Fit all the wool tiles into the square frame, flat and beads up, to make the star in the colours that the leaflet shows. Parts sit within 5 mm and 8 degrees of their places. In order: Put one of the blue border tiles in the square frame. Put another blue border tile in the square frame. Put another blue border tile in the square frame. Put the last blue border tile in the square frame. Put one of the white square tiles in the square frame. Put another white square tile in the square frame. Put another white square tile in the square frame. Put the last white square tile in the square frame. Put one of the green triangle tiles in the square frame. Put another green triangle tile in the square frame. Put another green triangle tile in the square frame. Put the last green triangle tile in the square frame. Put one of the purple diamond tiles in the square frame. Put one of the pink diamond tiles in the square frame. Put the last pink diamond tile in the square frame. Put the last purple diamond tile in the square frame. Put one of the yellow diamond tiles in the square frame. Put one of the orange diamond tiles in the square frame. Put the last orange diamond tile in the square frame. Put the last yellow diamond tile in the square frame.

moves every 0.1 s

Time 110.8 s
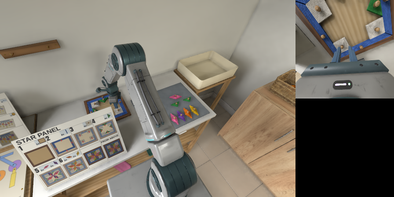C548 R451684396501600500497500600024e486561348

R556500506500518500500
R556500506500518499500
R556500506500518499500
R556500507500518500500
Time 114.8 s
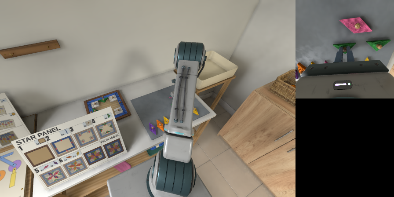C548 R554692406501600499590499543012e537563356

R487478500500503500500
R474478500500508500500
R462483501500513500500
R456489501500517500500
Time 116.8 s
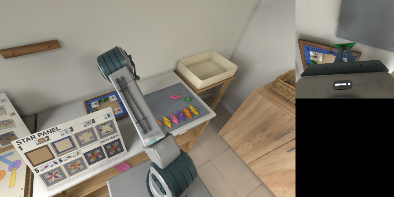C548 R466682408501600499570499428012e473565343

R454502501501519500500
R455503500501519500500
R462504500500515501500
R472506500500509501500
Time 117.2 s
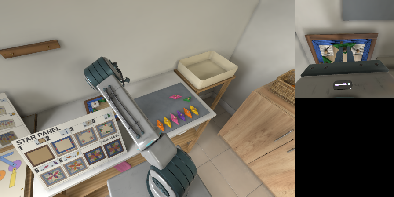C548 R448683409501600500549499413012e462572340

R485508501500504500500
R494509500
hold
hold
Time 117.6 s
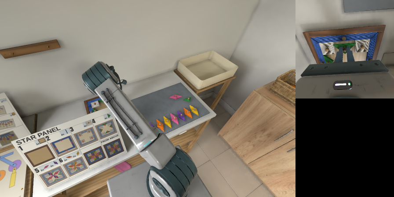C548 R444686409501600500546499411012e460576340

R501500500
hold
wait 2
R499505500500501500500
R498511500
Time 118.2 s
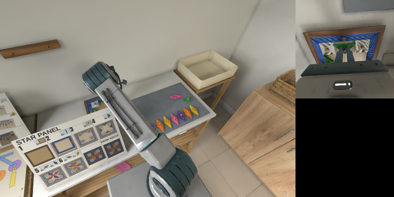C548 R444687409501600500546499411012e460576340

R498514500
R499511501
R501508501
R502506501
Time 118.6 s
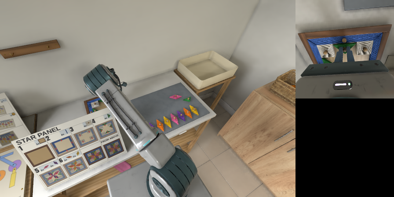C548 R443692409501600500545499411012e459579341

R502505501
R501503500
hold
hold
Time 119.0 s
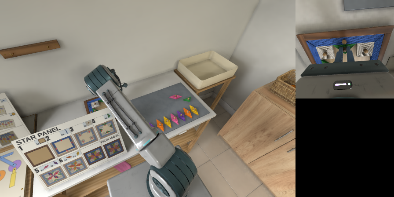C548 R444694409501600500545499411012e459580342

R500501500500500500513
hold
hold
hold
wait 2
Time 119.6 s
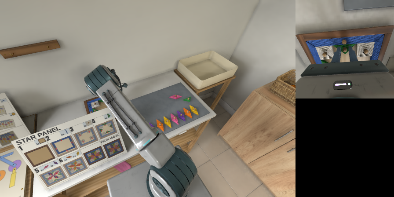C548 R444694409501600500545499411025e459580342

R500491500
R503483500500501500500
R517479501500505500500
R534482502500509500500
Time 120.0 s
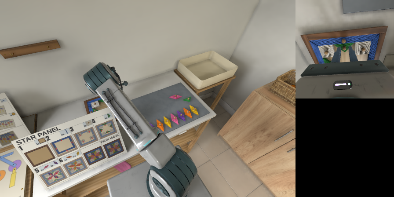C548 R447688409501600500543499410025e461576341

R548487504500514500500
R554492504500518500500e515487505
R556497504500520500500e517491508
R556499504500520500500
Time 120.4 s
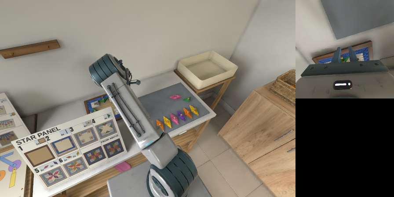C548 R468684411501600500520500402025e468569343

R557499504500519500500
R557499504500519499500
R557500504499519499500
R557501504500520500500
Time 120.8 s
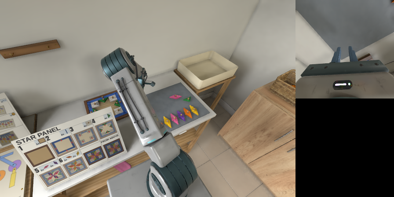C548 R492684412501600500491500400025e477567348

R557501504500520500500
R556500504500520500500
R556500504500519500500
R557500504500519500500
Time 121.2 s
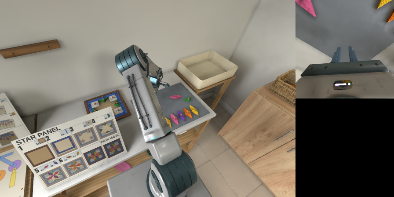C548 R516684414501600500463500407025e488568354

R557499504500519500500
R557499504500520499500
R557500504500520499500
R556501504500519500500
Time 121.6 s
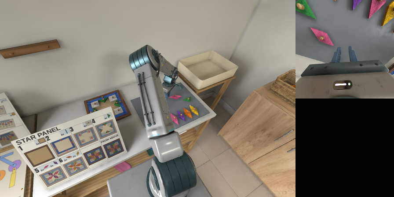C548 R540684416501600499438500422025e499571359

R556500505501519500500e528513512
R557500504501520500500e528516512
R557501503500520500500
R555502503500519500500
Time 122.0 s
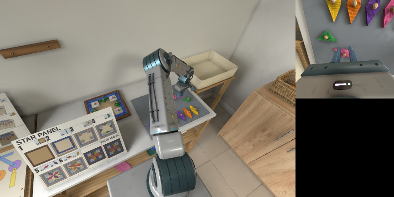C548 R564684417501600499418500443025e512578365

R546503503501515500500
R534504503501510499500
R519506502
R508507501500501500500
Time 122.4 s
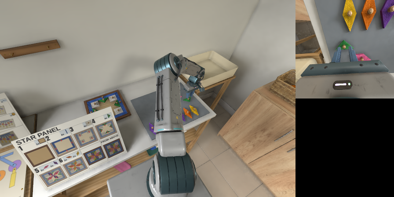C548 R579686418501600500410501456025e522583367

R501506500
hold
hold
hold
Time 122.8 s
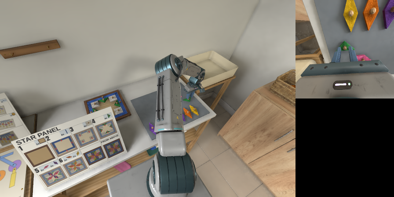C548 R579688418501600500410500456025e523585367

hold
R500505501
R499510502
R499512502
R500510500
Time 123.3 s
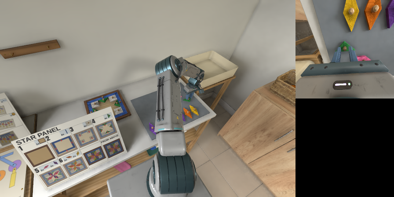C548 R579691419501600500410500456025e523587368

hold
R500502500
hold
hold
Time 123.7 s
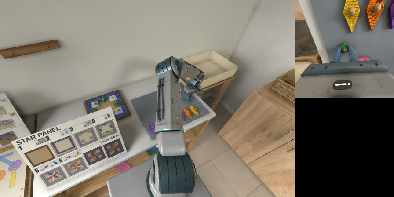C548 R579693419501600500410500456025e524588368

R500499500500500500476
hold
hold
hold
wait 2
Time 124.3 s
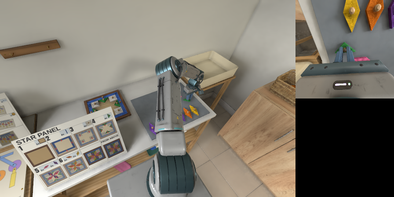C548 R579692419501600500410500456012e524588368

R500493500
R498485500500499500500
R490479498500496500500
R481479494500492500500
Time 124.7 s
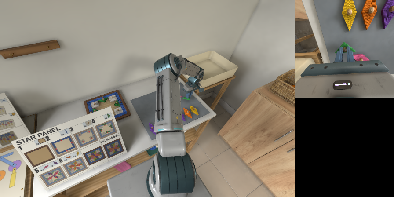C548 R576686418501600500412501453012e522584367

R474483493500487499500
R471490493500483499500
R470495493499481500500
R470497492499480500500
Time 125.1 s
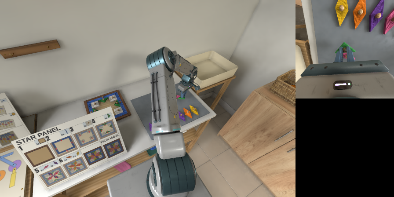C548 R564682415501600500426501433012e514575363

R470498492500480500500
R469498492500480500500
R469499492499481500500
R469500493499481500500
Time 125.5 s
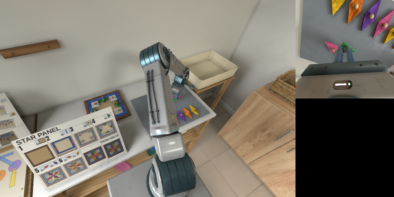C548 R551682412502600500449501414012e508568359

R469500493500481500500e484490492
R471500492500480500500
R470500492500480500500
R470500493499481500500
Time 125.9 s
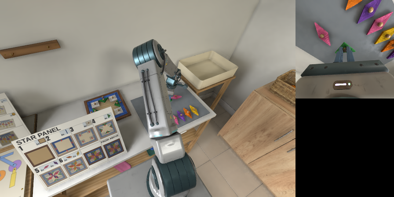C548 R539682409502600500475501403012e502564356

R469499493499481500500
R469499492500480500500
R470500492500481500500
R470500492500481500500
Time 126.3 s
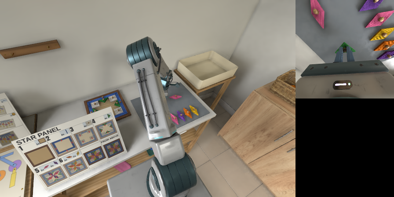C548 R526682406502600500504500400012e497560352

R470500492500481500500
R470500493500480500500
R470500493499480500500
R470500492499481500500
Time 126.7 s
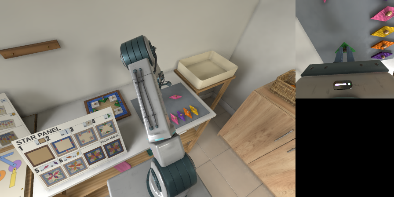C548 R513682403502600500532500405012e493557348

R469500492500481500500
R470500492500480500500
R470500492500480500500
R470500493500481500500
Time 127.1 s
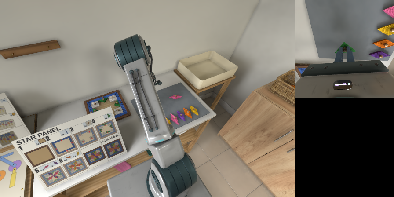C548 R500682399502600501558500419012e489555345

R469499493500481500500
R470499492500481500500
R470500492499480500500
R470500492499480500500
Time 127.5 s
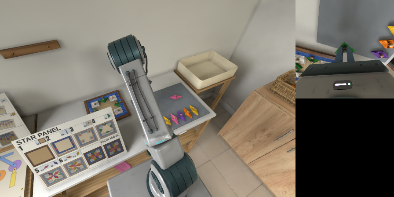C548 R487682396502600500579499439012e485554342

R469500492500481500500
R470500492500481500500
R470500492500481501500
R470500493500481500500
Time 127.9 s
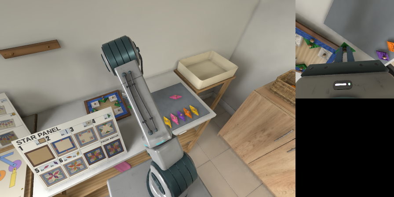C548 R475682393501600501593499463012e481553339

R470500493500480500500
R470500492499480500500
R470500492499481500500
R470500492500481500500
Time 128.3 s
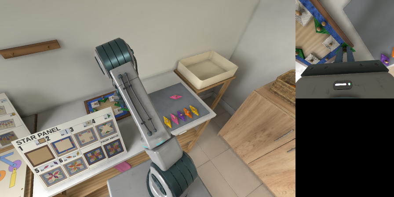C548 R462682390501600500600499491012e477554337

R469500492500480500500
R470500492500480500500
R470500492500481501500
R470501492500481501500
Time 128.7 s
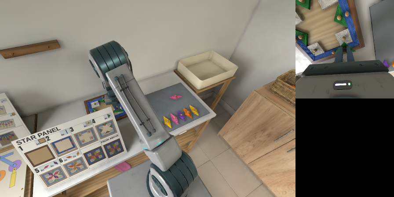C548 R449682386501600500598499520012e473555335

R470502492500481500500
R471503493500481500500
R474504493500485500500
R479505495500490500500
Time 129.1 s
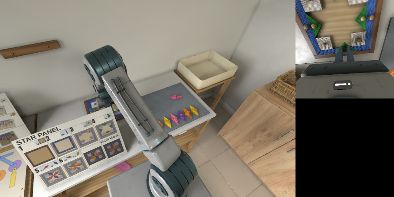C548 R437684383501600500590499543012e468558335

R487507497
R495508498
R500505500
hold
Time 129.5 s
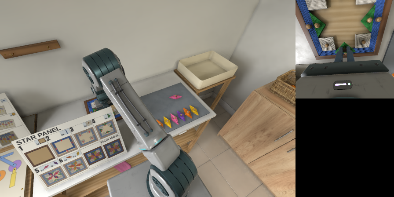C548 R435686383501600500589499545012e466561335

hold
R500500500
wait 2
R501506500
R501512501499499500500
R501514501
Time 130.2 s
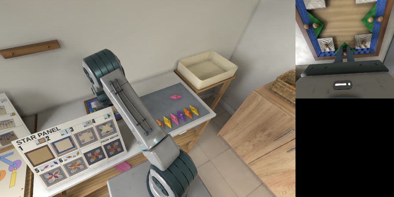C548 R435689383501600500589499545012e466562336

R501511500500500501500
R501508498
R501506498
R501505499
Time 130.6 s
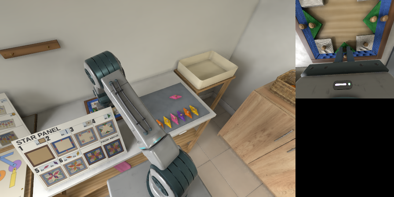C548 R436693383500600500589500546012e466564338

R501504499
hold
hold
hold
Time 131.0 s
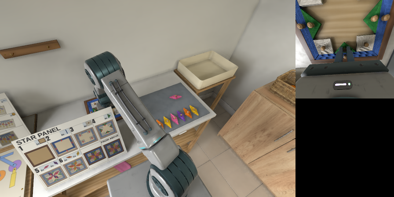C548 R436694383500600500589500545012e466565338

R500500500500500500513
hold
hold
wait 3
R500492500
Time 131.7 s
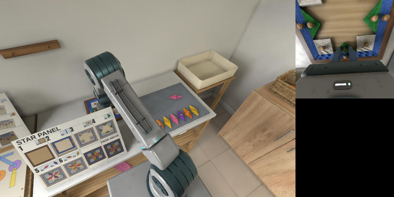C548 R436694383500600500589500545025e466565338

R503484499
R517479496
R534481492
R546486489500499499500
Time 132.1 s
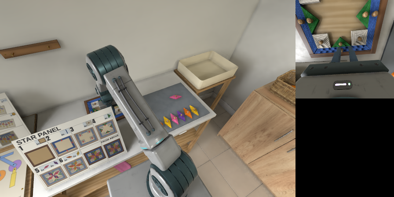C548 R443686381500600500589500545025e471557336

R553493487
R555497486
R556499485
R556499484500499500500
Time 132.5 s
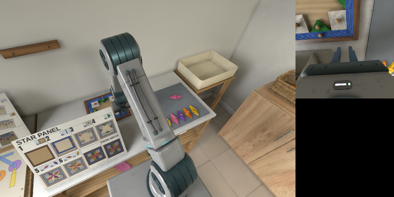C548 R465684375500600500589500546025e483548336

R556500482
R555500481
R554500480
R553501478
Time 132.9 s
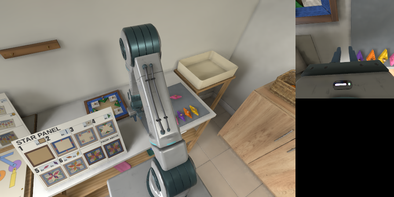C548 R489684367500600500588500547025e497543337

R551502476500499499500
R542503479
R530504483
R517507490
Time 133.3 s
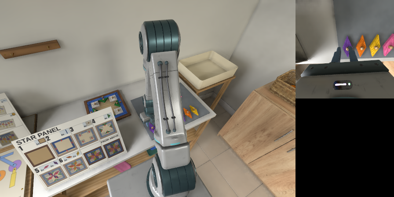C548 R506685358500600500588500548025e509541338

R507508496
R502506500
hold
hold
